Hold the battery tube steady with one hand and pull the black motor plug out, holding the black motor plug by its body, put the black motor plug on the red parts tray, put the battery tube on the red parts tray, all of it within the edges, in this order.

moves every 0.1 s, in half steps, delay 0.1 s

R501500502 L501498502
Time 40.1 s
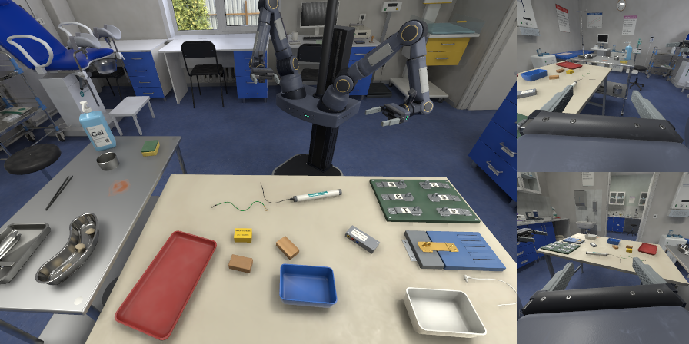C541 R506612558524510403404486475110e511539649 L620631488403507477477504597110e658558535

R499494503e500494500 L501492502
R499478503e500480500 L499478503e500480500
R499462503e501464502 L499462503e500464500
R501452502e503456503 L499454503e498456501
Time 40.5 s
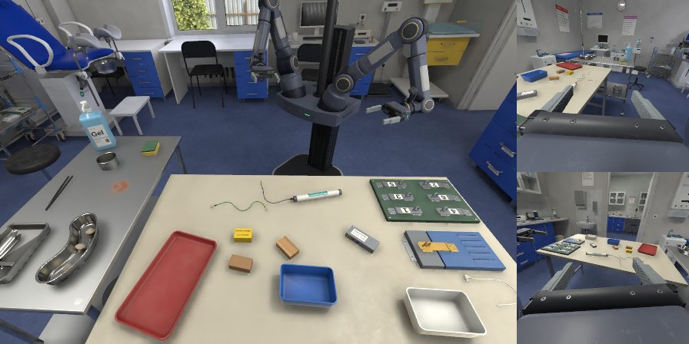C541 R506609558524510403404486475110e512538650 L620627488403507477477504597110e658556535

R501452502e503456503 L501452502e498454501
R501458502e497456497 L501458502e502458499
R499474503e493468492 L501472502e506472498
hold
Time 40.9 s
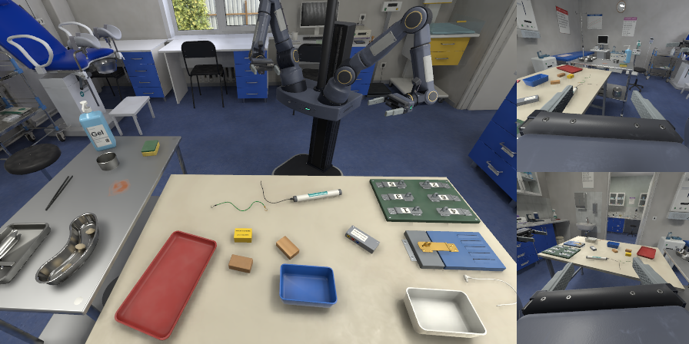C541 R507601558524510403404486475110e512528650 L620619488403507477477504597110e658547535

hold
hold
hold
hold
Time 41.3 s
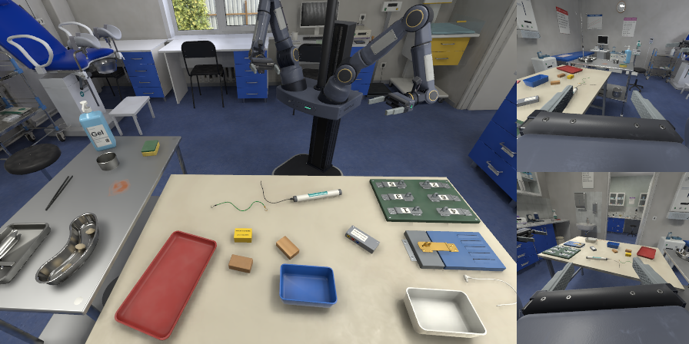C541 R506600558524510403404486475110e511527649 L620618488403507477477504597110e658545535

B501500501
B506499504
B514498509
B522498515
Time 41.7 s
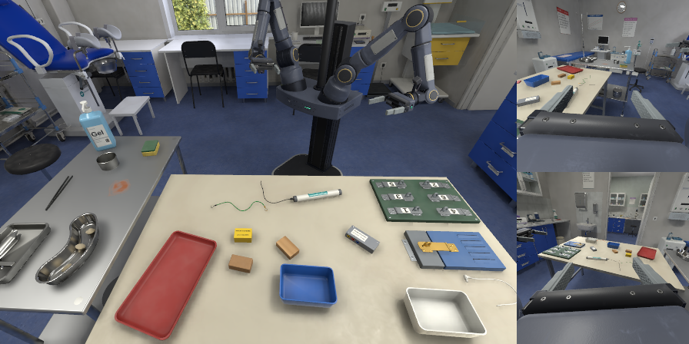C541 R506599557525510404404486474110e510527648 L620618488403507476476504597110e658545535

B529497520
B536496525
B544496531
B548496534
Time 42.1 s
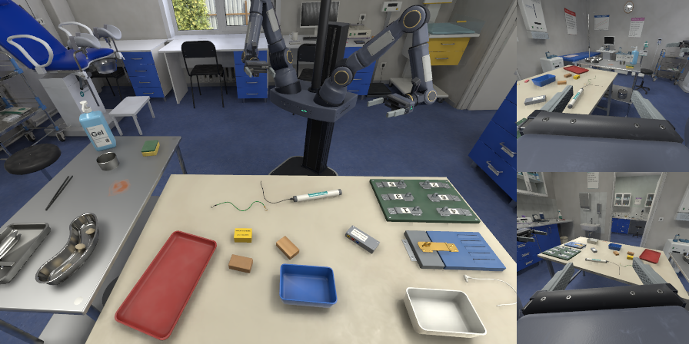C541 R499600543531510405406486468110e499527637 L618618482405507470470504595110e653545532

B554495538
B559494541
B566494546
B569494548
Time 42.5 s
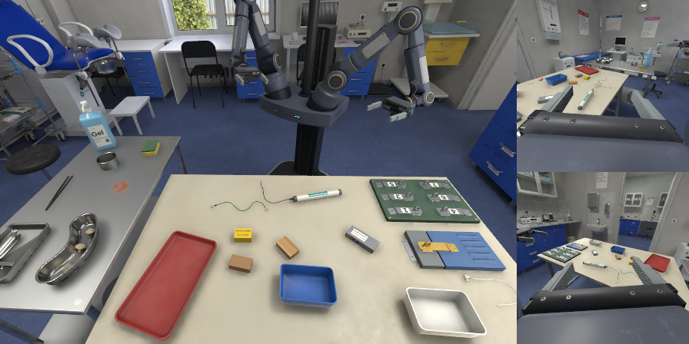C541 R492600523540510409410486459110e481527613 L615618473408507461461504592110e645545525

B570494549
B571494549
B572495550
B573495551
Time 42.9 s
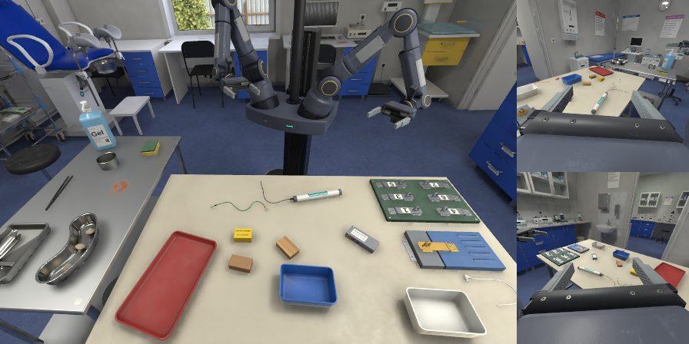C541 R482600486554510417418486445110e460527578 L613618457416507446446504584110e635545515

B572494550
B572494550
B570494549
B566495547
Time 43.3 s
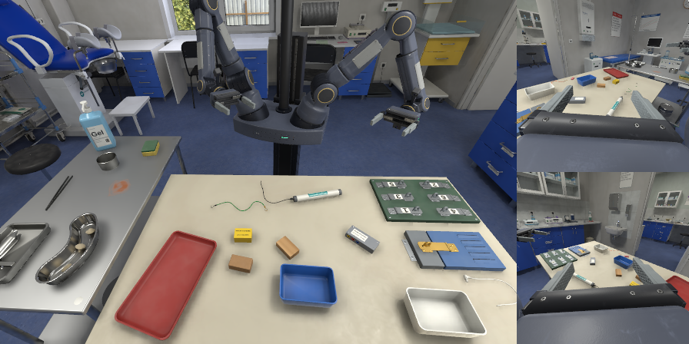C541 R480600452566510426427486433110e444527540 L613618443425507434434504575110e626545503

B562495543
B556495538
B551495536
B546495533
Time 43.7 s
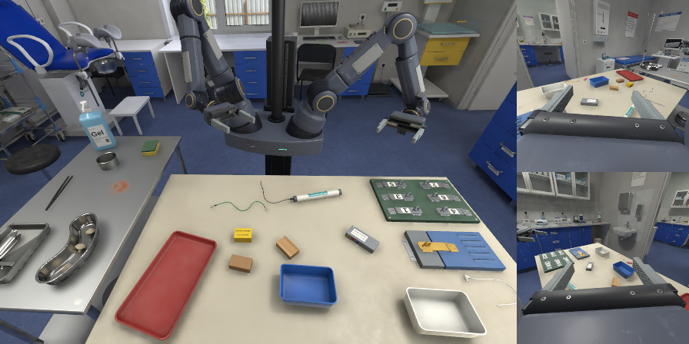C541 R482600423575510434436486425110e435527505 L615618430434507426426504567110e620545492

B539496527
B533496522
B525497517
B517498512
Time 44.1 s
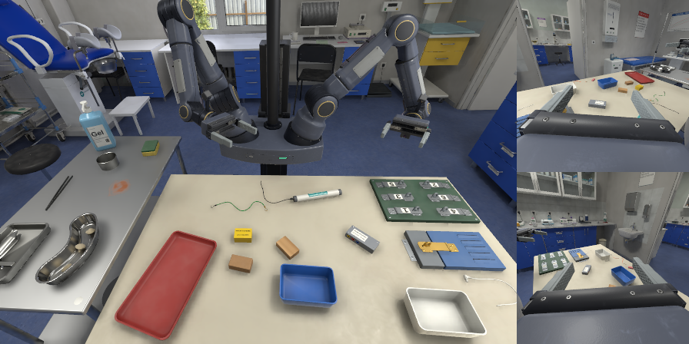C541 R484600406580510440442486420110e431527482 L617618423439507421421504561110e617545484

L499498504 B509499507
hold
hold
hold
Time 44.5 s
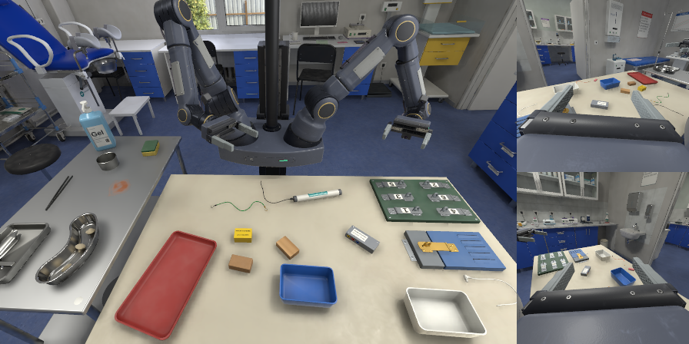C541 R485600402581510442443486419110e430526475 L617618422441507420420504559110e616545482

hold
R487504499503502503497 L487508501502504496497
R475510498507502505492 L475520503506510492491
R458518496510504508500 L459534505511518485500
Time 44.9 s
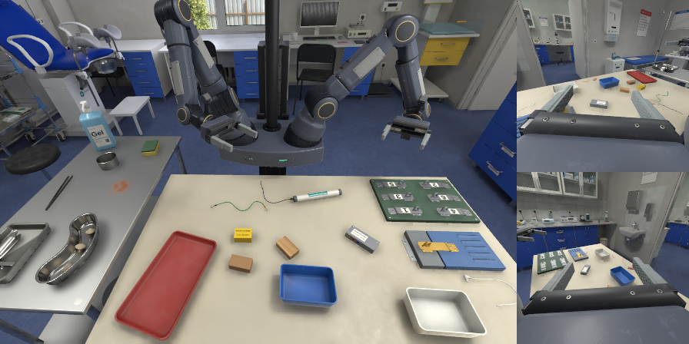C541 R484600402580512441443486419110e430526476 L616619422439509421421505561110e616545482

R446526490512506512487 L447546502512522481485
R436530488514506512500 L440552503513524479500
R425532488514506512494 L433560505516526478490
R422534489516506513500 L431562504516526478500
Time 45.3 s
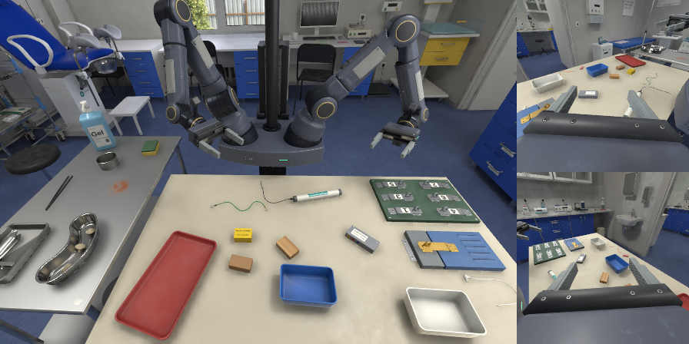C541 R472606400576523440441489420091e429527478 L605629422430524433433509573089e616545479

R423536487517506516493 L429566503516526478493
R427536489517508516500 L436564503516526478500
R430534490519508517493 L441560506516526478494
R437530491519508517500 L448556506516524478500
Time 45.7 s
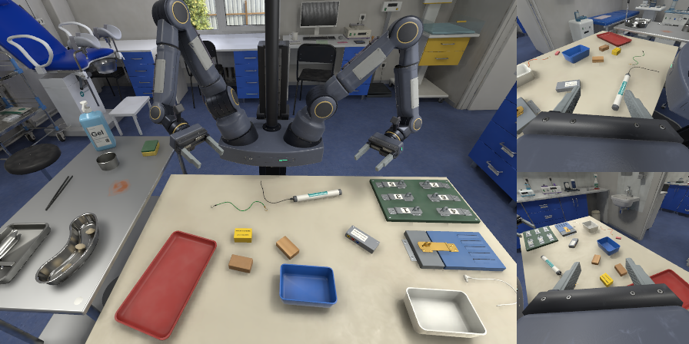C541 R456614397570539440437493422078e428527476 L590643423424542451450509586076e617546475

R445526492519508517497 L452554506514524478494
R457522495520506519500 L456554506514526476500
R470516498518504520497 L463552506516526476494e504508469
R480510500516502520500 L469546507516524478500
